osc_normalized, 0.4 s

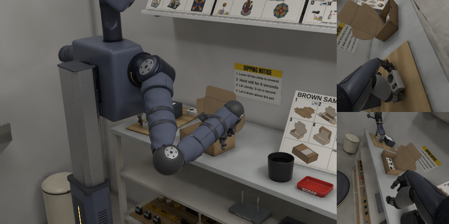R 291 -320 162, 9 11 -99, 57 81 14, 12, tips 16 28 125, 15 66 125, 7 44 74, -10 40 66, -21 39 60. L 407 304 26, 26 16 -95, -51 86 0, 74, tips 15 -3 124, 24 -94 125, 6 -90 125, -10 -40 66, -21 -40 59. Base. Camera -806 -1396 878, 58 73 -36, 77 -63 -4

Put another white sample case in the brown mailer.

[0.000, 0.000, 0.000, 0.000, 0.000, 0.000, 0.73, 0.000, 0.000, 0.000, 0.000, 0.000, 0.000, 0.000, 0.000, 0.000, 0.000, 0.000, 0.000, 0.000, 0.000, 0.000, 0.023, 0.020, -0.007, -0.170, 0.273, 0.014, -0.50, 0.000, 0.000, 0.000, -0.007, 0.027, -0.002, 0.000, 0.000, 0.000, 0.000, 0.000, 0.000, 0.000, 0.000, 0.000, 0.000, 0.000, 0.000]
